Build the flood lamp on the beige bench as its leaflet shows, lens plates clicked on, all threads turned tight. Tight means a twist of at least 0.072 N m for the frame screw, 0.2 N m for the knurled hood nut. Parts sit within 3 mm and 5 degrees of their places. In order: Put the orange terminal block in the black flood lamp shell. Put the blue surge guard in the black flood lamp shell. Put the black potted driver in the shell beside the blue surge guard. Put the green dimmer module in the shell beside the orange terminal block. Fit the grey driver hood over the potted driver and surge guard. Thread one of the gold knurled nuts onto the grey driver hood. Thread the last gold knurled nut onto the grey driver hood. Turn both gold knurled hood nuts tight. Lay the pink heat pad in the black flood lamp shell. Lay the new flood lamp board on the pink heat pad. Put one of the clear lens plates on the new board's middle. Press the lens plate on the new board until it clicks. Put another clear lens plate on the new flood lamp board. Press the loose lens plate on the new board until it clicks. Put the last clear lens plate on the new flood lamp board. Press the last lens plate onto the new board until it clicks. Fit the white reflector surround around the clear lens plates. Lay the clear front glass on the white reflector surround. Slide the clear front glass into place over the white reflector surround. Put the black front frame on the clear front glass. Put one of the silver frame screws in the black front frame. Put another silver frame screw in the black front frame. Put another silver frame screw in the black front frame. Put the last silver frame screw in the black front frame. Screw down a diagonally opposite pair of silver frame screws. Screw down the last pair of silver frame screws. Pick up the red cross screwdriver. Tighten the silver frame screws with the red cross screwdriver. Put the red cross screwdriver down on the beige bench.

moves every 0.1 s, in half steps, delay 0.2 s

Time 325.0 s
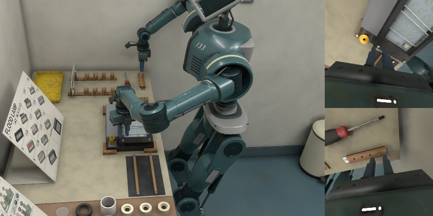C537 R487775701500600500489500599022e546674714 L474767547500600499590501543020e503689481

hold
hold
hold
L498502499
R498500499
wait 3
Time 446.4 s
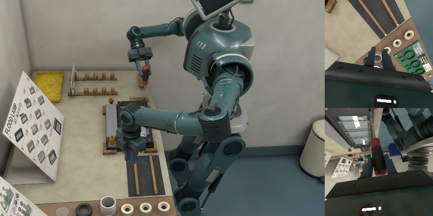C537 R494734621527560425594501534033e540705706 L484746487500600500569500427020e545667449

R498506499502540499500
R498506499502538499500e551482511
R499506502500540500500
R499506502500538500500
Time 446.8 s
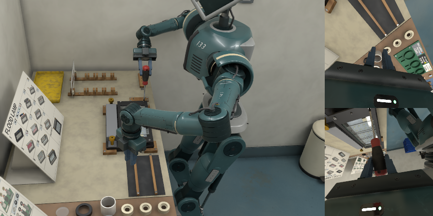C537 R494734620505561421600501507033e550698710 L484746487500600501569500427020e545667449

R499506502501524498500
hold
hold
R500506500502502499500
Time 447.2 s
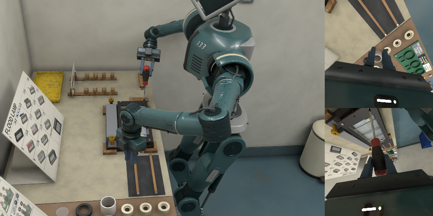C537 R494734621491560421599501490033e558700709 L484746487500600500569500427020e545667449

hold
hold
R498506501501488498500
R498506501501476498500
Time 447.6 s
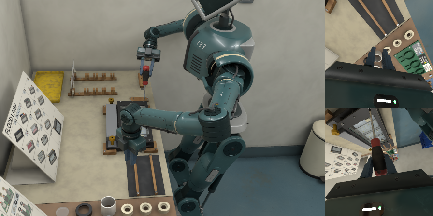C537 R494734620492561421600501490033e558700709 L484746487500600500569500427020e545667449

R498504501502482499500
R500502500502492501500
R500498500
R499492502
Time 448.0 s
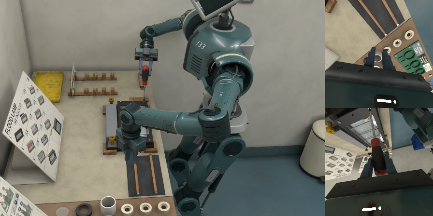C537 R494734620501560420600500501033e552697710 L484746487500600500569500427020e545667449

hold
R500496500
hold
hold
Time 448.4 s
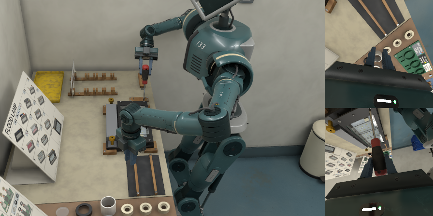C537 R494733621501561421600500501033e552697710 L484746487500600500569500427020e545667449

hold
Re505516495
Re509530490
Re512540487
R499492502502500501500
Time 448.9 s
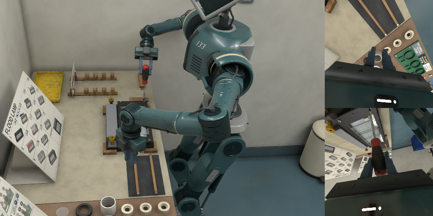C537 R494733621501561421600500501033e553700709 L484746487500600500569500427020e545667449

R496480507506500500500e494498500
R488494524522498502500
R478530546544496505500
R470556560556494506500e442424518
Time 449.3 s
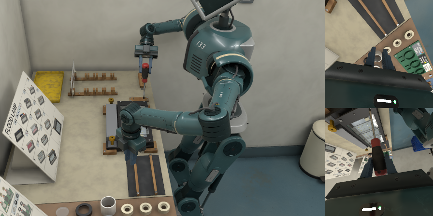C537 R492731623501566425600501502033e552700709 L484746487500600500569500427020e545666449

R468560568559496505500e447460505
R467560570559498505500e457512491
R466566574564496506500e460554479
R462570583573494506500
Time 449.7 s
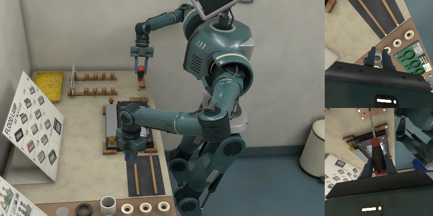C537 R486743636500591458600503506033e541692711 L484746487500600500569500427020e544667449

R459572588577494505500
R459570588577494505500
R461570587577494505500
R462566583575494507500
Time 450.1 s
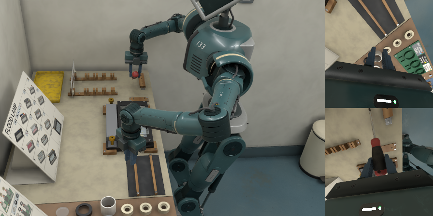C537 R478758653496600509599503513033e532706703 L484746487500600500569500427020e545667449

R468570568563494506500
R476574552548494504500
R486574529528496503500
R495570511
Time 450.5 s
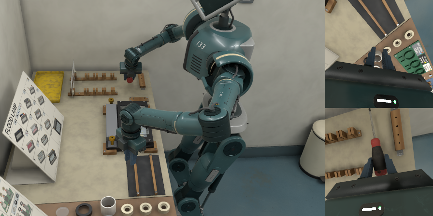C537 R471773668491585551598500518033e526715695 L484746487500600500569500427020e545667449

R502554501
R504536499
R502518499
R501508498
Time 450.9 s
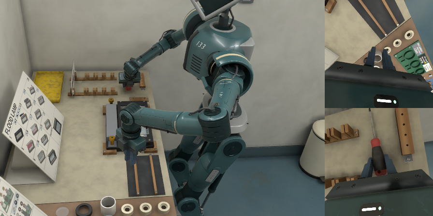C537 R470784669489583555598500519033e526720692 L484746487500600500569500427020e545667449

hold
hold
R500500500500500500519
hold
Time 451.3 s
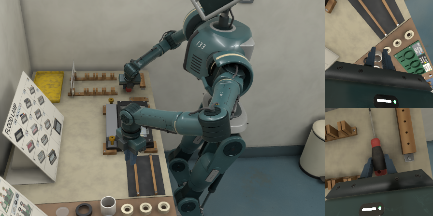C537 R470785669489583555598500518033e526720692 L484746487500600500569500427020e545667449

hold
hold
R500498500
R500480500
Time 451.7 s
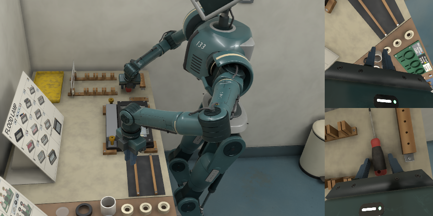C537 R470785669489583555598500518052e526720692 L484746487500600500569500427020e545667449

R500458500e493480513
R500434500
R500418500
R500408500
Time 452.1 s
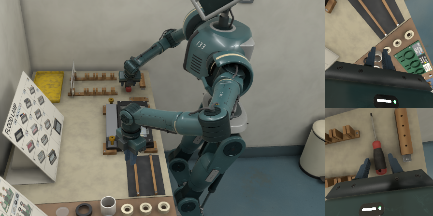C537 R470777669489583555598500519052e525717694 L484746487500600500569500427020e545667449

R500408500
R500424500
R500444500
R500470500
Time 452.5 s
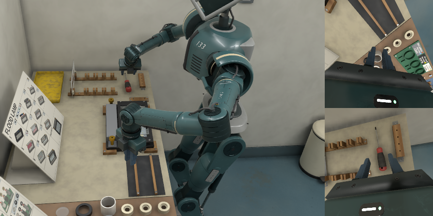C537 R470759669489583555598501519052e524711697 L484746487500600500569500427020e545667449

R500488500
hold
hold
hold
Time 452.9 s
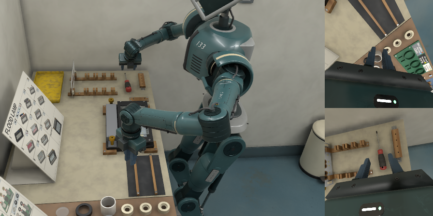C537 R470755669489583555598500519052e524710697 L484746487500600500569500427020e545667449

hold
hold
hold
hold
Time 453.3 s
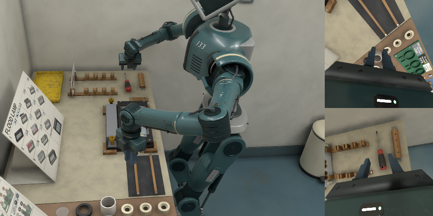C537 R470755669489583555598500519052e523710697 L484746487500600500569500427020e545667449

hold
hold
hold
hold
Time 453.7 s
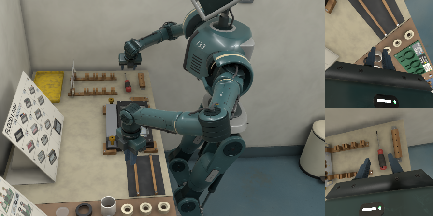C537 R470755669489583555598500519052e523710697 L484746487500600500569500427020e545667449

done
